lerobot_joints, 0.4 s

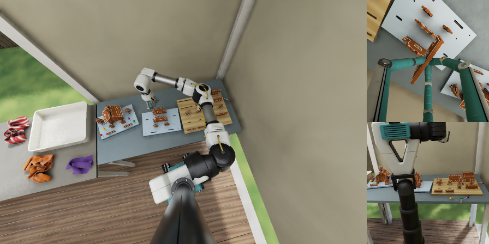R joints 77 19 -76 73 -105 96 147, 582 -6 233, 0 -1 -100, 10 100 -1, 2, tips 0 -10 199, 3 4 199, -5 4 197. Torso joints 525. Base. Camera 28 -29 1185, 33 -14 -93, -40 -92 0
{"j1.pos": 77.2, "j2.pos": 19.4, "j3.pos": -76.2, "j4.pos": 73.1, "j5.pos": -104.7, "j6.pos": 95.8, "j7.pos": 147.2, "grip.pos": 1, "thumb_x.pos": 0.0, "thumb_y.pos": -9.9, "thumb_z.pos": 198.8, "index_x.pos": 2.6, "index_y.pos": 4.3, "index_z.pos": 198.8, "middle_x.pos": -5.3, "middle_y.pos": 4.0, "middle_z.pos": 197.4, "t1.pos": 524.6, "forward.pos": 0.0, "left.pos": 0.0, "turn_left.pos": 0.0}

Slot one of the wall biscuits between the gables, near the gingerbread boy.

{"j1.pos": 73.6, "j2.pos": 16.2, "j3.pos": -77.3, "j4.pos": 69.7, "j5.pos": -107.7, "j6.pos": 91.6, "j7.pos": 155.1, "grip.pos": 12, "thumb_x.pos": 0.0, "thumb_y.pos": 10.7, "thumb_z.pos": 191.0, "index_x.pos": -18.4, "index_y.pos": -12.7, "index_z.pos": 186.8, "middle_x.pos": 15.5, "middle_y.pos": -8.9, "middle_z.pos": 186.7, "t1.pos": 524.5, "forward.pos": 0.0, "left.pos": 0.1, "turn_left.pos": 0.0}
